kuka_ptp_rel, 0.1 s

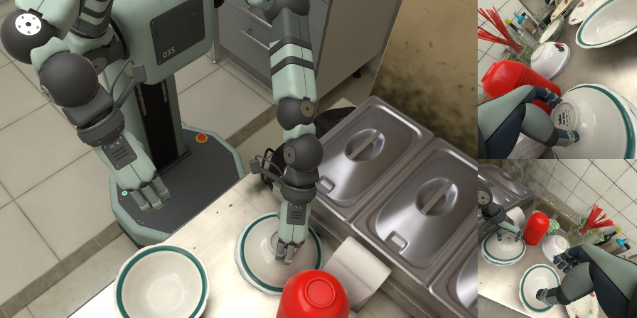R joints 162 -16 -57 109 -63 -28 19, 453 -305 302, -6 23 -97, 98 -19 -11, 50, tips 13 8 105, 18 71 106, 3 71 105, -10 72 102. L joints 113 -17 39 53 15 -28 -36, 604 -140 74, -6 0 -100, -68 74 4, 53, tips 13 -7 105, 21 -71 106, 6 -73 105, -8 -34 50. Torso joints 604. Camera 810 -465 884, -41 40 -82, 69 72 1

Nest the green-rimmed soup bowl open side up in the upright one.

R: GRIP(50.6)
L: PTP_REL {A1 0.24, A2 0.05, A3 0.08, A4 0.12, A5 0.04, A6 -0.10, A7 0.06}
L: GRIP(37.6)
L: SET_ring({ring_x 0.0, ring_y -0.5, ring_z -1.4})
